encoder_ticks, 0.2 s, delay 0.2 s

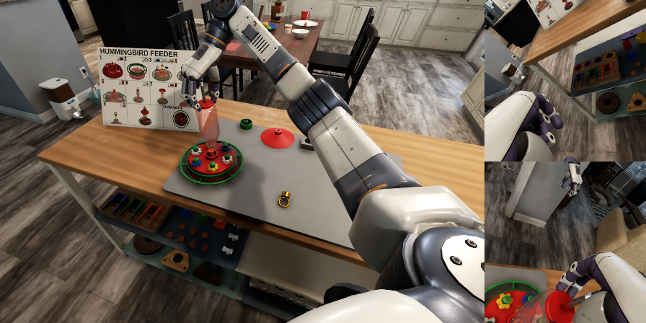R joints 83 31 -45 51 96 -109 -72, 633 -254 245, 0 0 -100, -12 99 0, 37, tips 15 19 124, 25 70 125, 6 71 126, -10 42 56, -22 42 51. L joints 62 92 -76 126 72 -37 16, 451 341 76, 8 -4 -100, -90 42 -9, 23, tips 17 -20 106, 16 -73 108, 6 -44 74, -10 -40 66, -21 -39 59. Torso joints 649. Base. Head -33 44. Camera 121 -43 545, 61 -39 -69, -54 -84 0
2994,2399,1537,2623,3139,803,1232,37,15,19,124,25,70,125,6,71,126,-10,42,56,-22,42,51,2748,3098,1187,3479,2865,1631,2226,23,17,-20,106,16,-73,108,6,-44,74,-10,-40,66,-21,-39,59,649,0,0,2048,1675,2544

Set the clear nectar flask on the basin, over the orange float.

2976,2416,1552,2656,3148,820,1232,22,17,40,119,23,59,123,6,59,121,-11,43,56,-21,41,52,2748,3099,1187,3481,2864,1631,2228,23,17,-20,106,16,-73,108,6,-44,74,-10,-40,66,-21,-39,59,649,0,0,2048,1675,2544
